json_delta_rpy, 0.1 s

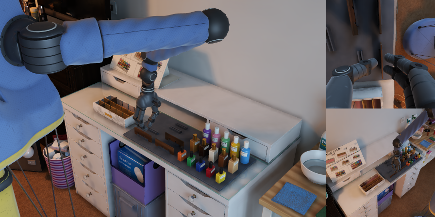R 634 -183 100, -6 4 -100, -96 28 7, 14, tips 0 -19 176, 15 17 178, -15 17 178. Base. Camera -639 -1132 1136, 71 48 -51, 55 -83 -1

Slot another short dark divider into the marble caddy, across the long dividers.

{"arm": {"position": {"x": -3.0, "y": -6.0, "z": -1.9}, "rotation": {"roll": -0.3, "pitch": -0.1, "yaw": 1.6}}}
